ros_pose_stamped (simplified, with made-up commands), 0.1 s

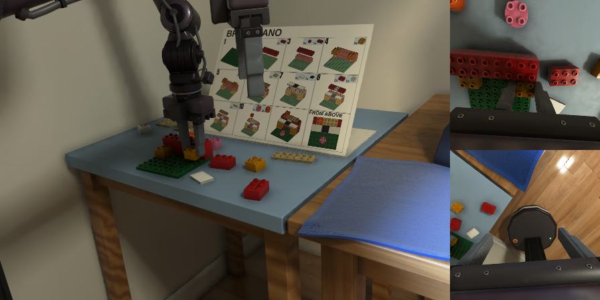R 373 45 1010, 0 0 -100, 0 -100 0, 110. L 266 369 799, -1 0 -100, 78 -63 0, 30. Base. Camera 314 -541 1129, 2 94 -35, 99 -6 -9
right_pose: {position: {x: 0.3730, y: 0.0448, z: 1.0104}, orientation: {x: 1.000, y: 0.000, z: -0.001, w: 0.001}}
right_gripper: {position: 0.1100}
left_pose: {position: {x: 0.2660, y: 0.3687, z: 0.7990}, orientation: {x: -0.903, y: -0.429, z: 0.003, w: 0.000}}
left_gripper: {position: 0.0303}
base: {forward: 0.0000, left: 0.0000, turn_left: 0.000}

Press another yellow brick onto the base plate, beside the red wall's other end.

right_pose: {position: {x: 0.3729, y: 0.0448, z: 1.0105}, orientation: {x: 1.000, y: 0.000, z: -0.001, w: 0.000}}
left_pose: {position: {x: 0.2671, y: 0.3698, z: 0.7921}, orientation: {x: -0.903, y: -0.429, z: 0.002, w: 0.000}}
left_gripper: {position: 0.0002}
